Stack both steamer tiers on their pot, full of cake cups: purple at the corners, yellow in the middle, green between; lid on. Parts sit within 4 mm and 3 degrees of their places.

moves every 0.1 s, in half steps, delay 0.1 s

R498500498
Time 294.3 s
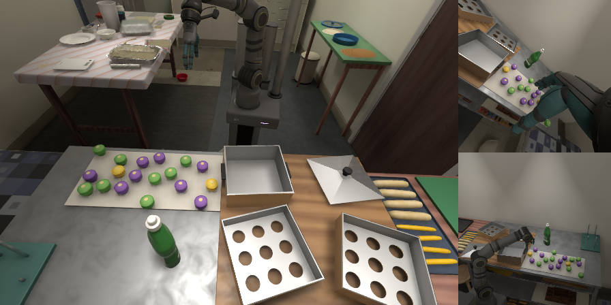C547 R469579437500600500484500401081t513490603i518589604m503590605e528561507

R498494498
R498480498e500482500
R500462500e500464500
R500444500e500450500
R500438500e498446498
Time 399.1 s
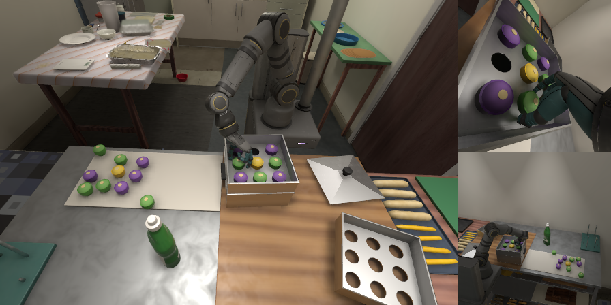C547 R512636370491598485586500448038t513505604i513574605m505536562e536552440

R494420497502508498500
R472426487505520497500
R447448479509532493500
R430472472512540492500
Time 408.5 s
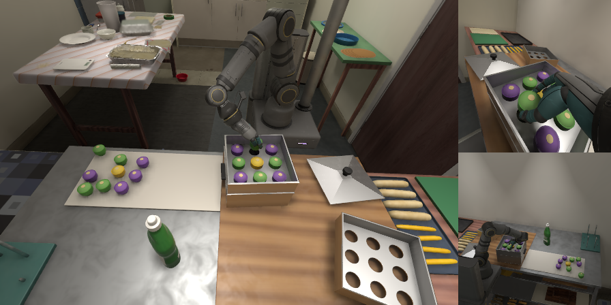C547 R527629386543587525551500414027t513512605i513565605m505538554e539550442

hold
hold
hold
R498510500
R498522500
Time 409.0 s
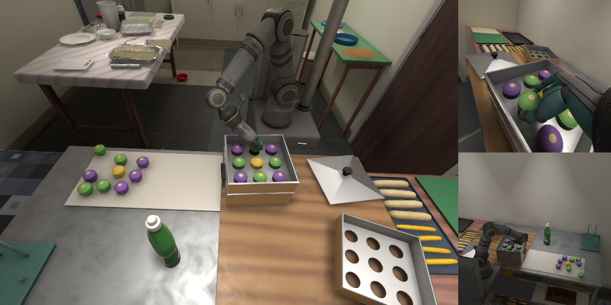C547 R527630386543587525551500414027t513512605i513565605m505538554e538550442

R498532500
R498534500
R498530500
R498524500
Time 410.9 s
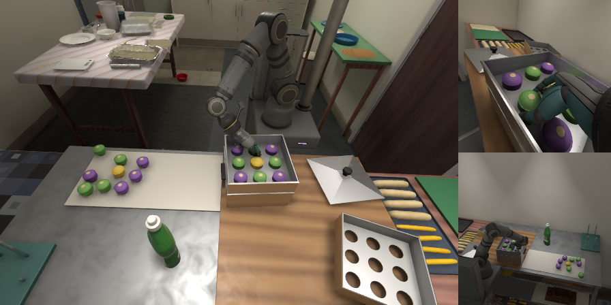C547 R527638386543587525551500414035t514506605i513572606m505537556e534552441

Rm500500505
R500492500
R500478498
R500458498m500500501
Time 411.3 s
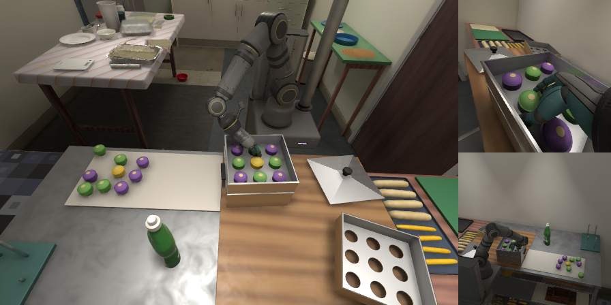C547 R527637386543587525551500414037t513505605i513574606m505537561e535552441

R501438496
R501430496m500500501
R501434496
R500452498
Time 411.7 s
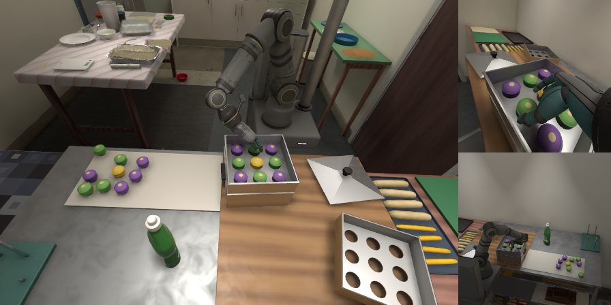C547 R527628386542587525551500414037t513505605i513574606m505537562e540550442

R498470498
hold
hold
hold
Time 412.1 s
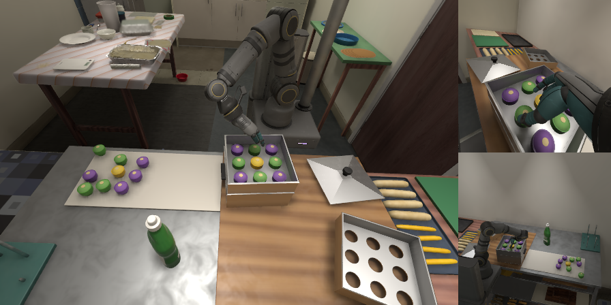C547 R527623386543587525551500414037t513505605i513574606m505537562e542549443

hold
Rt500499500i500501500
Rt500496500i502505500m499500509
Rt500491500i504510500m499511528
Rt500487499i505513499m499535539
Rt500488498i505508499m501546531
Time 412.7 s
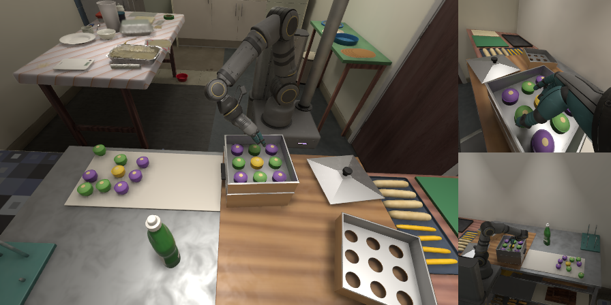C547 R527623386543587525551500414057t512496605i516584605m504547592e542549443

Ri504505499m501541514
Rm501523502
hold
Rm500504500
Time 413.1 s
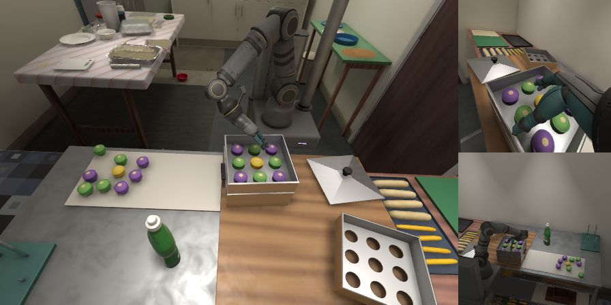C547 R527623386543587525551500414081t512489603i520589604m505588605e542549443

Rm500502500
R505494493t500510501i500495501m500494500
R511486482500502502500t500516502i500489501m500488500
R527480462499508504500t500515501i500487501m500488500
R545484439497512508500t500512500i500489500m500488500
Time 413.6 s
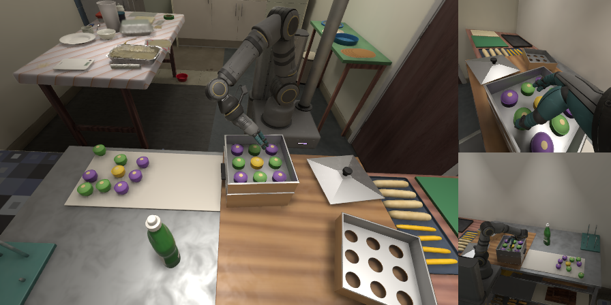C547 R528621383542587525550500413063t513503605i520578606m505579605e543549443

R564490420494518509500t500511500i500490500m500488500
R581500404494522511500t500505500i500490500m500489500
R590506400494528513500t500505500i500496500m500495500
R598512399493530515500i500496500m500496500
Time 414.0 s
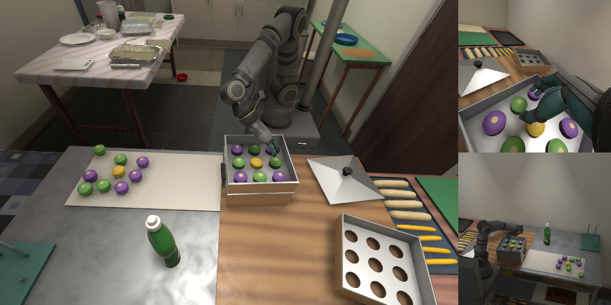C547 R540621369539590518540501408043t513512605i520567606m505567606e549548442

R604514402493534517500t500504499i500499499m500498499
R608516405493534519500t500501500i500498500m500498500
R611520409494536521500t500502500i500498500m500498500
R614522414496536522500t500499500i500499500m501500500
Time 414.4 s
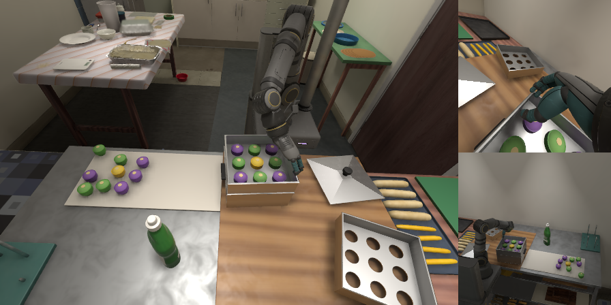C547 R557623353532594508522501402037t513515604i520565605m505564605e555547441

R613522422496536522500m500501500
R609518429495534519500t500499500m500501500
R606516435495530517500
R610516438495528515500
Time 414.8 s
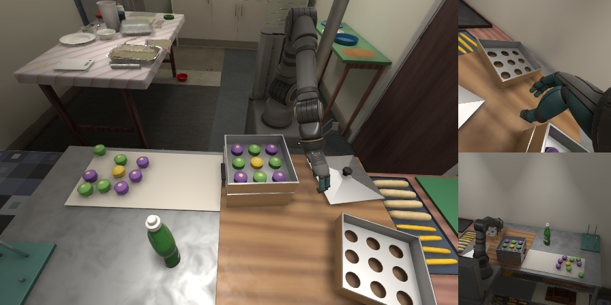C547 R575627341521598503502502400038t513514604i520565605m505565605e556548436

R614520440497530516500
R619524443497532518500
R623528444499532520500
R629530447499532520500e570550410
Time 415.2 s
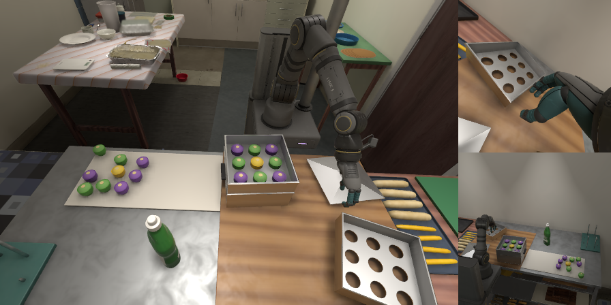C547 R594631332512599500486502401038t513514604i520565605m505565605e562552424

R630534451501530518500
R623538458500528514500
R609542468500524512500
R581542479501518508500
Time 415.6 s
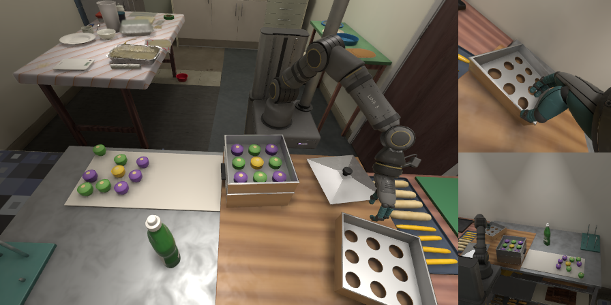C547 R615637324503600500470501405038t513514604i520565605m505565605e575562410

R551538488501510506500
R525528494
R509518497
hold
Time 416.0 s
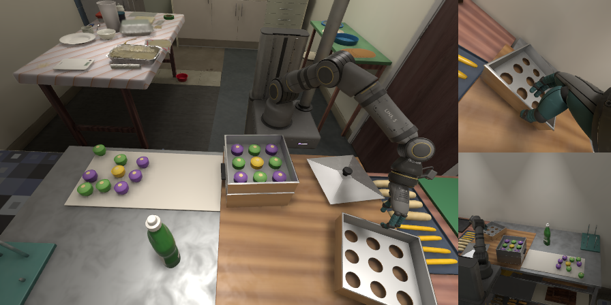C547 R621643323500600500466500406038t513514604i520565605m505565605e581569406

hold
hold
R498498500
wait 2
R498498500500502500500
hold
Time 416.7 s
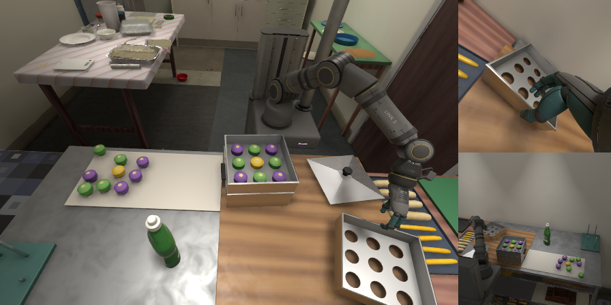C547 R621643323500600500466500406038t513514604i520565605m505565605e581569406

R498508500
R496520501
R496536501
R496548501
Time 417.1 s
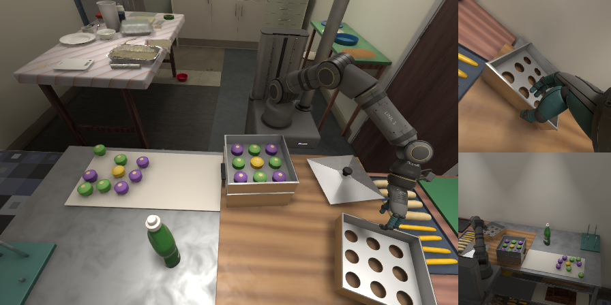C547 R621646323500600500465500406038t513514604i520565605m505565605e582570405

R498548502
R498542502
R501530506
R502518511
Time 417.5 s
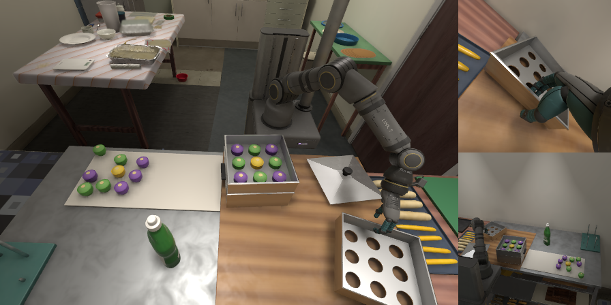C547 R621653323500600500465500406038t513514604i520565605m505565605e583572404

R503508517
R506502523
R511500532
R515498545
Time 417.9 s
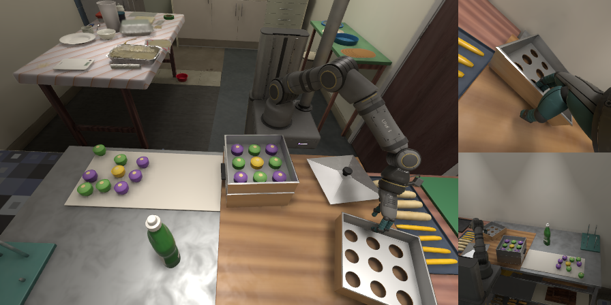C547 R622654326500600500465500406040t513514604i520567605m505567606e584571405

R521498556m500497500
R523498565i499497500
R523500565i499496500
R522500561m500496499
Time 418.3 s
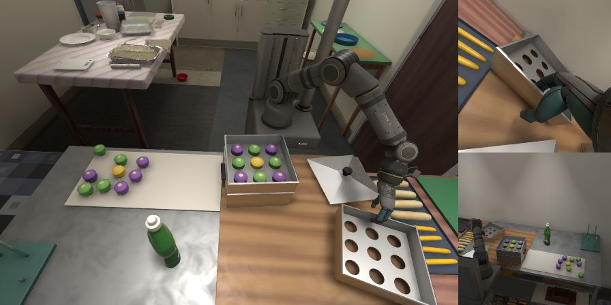C547 R626654336500600500465500406040t513514604i520566605m505566606e585567410

R518500550
R512500539i500497500
R506498525m500497499
R504498515
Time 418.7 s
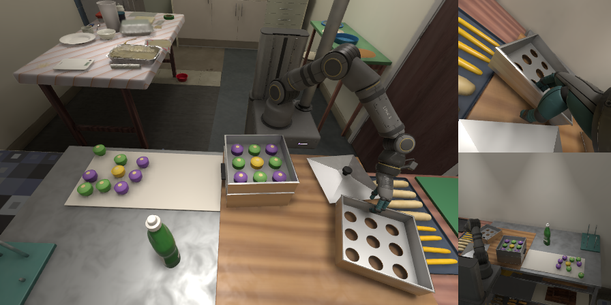C547 R628654343500600500465500406039t513514604i520565606m505565605e586565413

Ri500497499
Ri500497499
hold
hold
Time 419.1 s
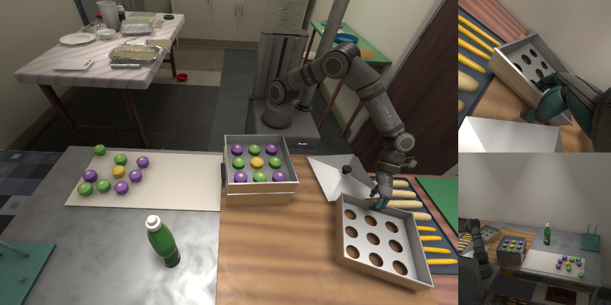C547 R629654344500600500465500406037t513514604i520563605m505564605e586564413

hold
Ri500499500m500499500
hold
R496494497i500500501
R495486493i500501500m500501500
R495470493i500502500
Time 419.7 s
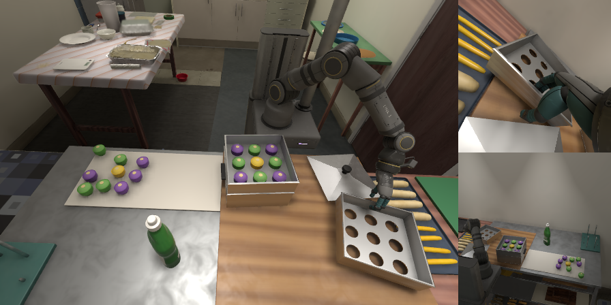C547 R629653343500600500465500406037t513514604i520563605m505563605e586564413

R493456493500504498500
R488446490502510498500
R480446486505520497500
R468456482505532497500
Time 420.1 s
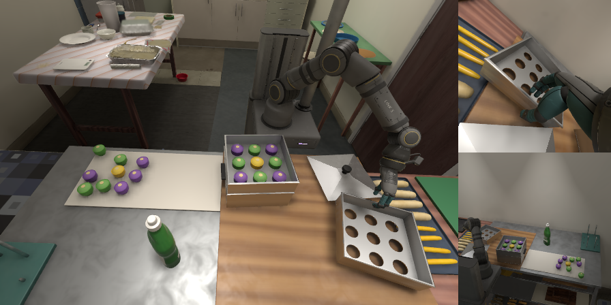C547 R627646342501600501461501408038t513514604i520565605m505564605e584562414

R461470479507540497500e491506484
R457482478509546495500
R457488477509546495500
R459490479507548493500
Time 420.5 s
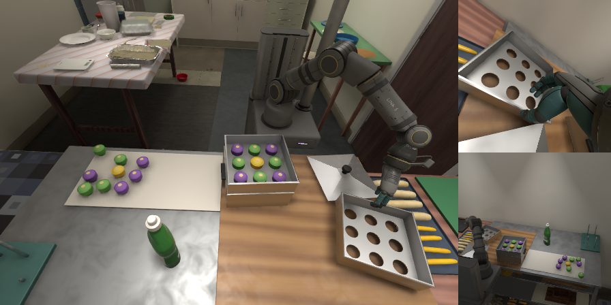C547 R621642339504600505440506420038t513514604i520565605m505564605e583564412

R459492479507548493500
R461492481507548493500
R463494481507546493500
R463494481505546493500
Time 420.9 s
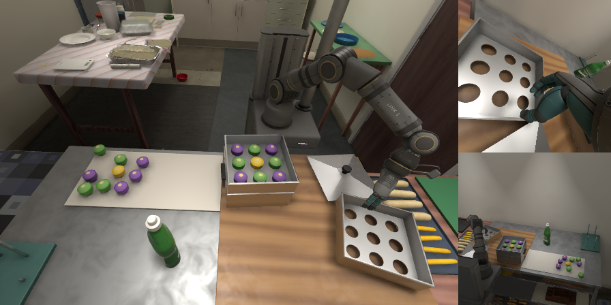C547 R615641335509599507421512440038t513514604i520565605m505564605e583567408

R463494481503546492500
R462494483503548492500
R462494483504548490500
R462496483504548490500
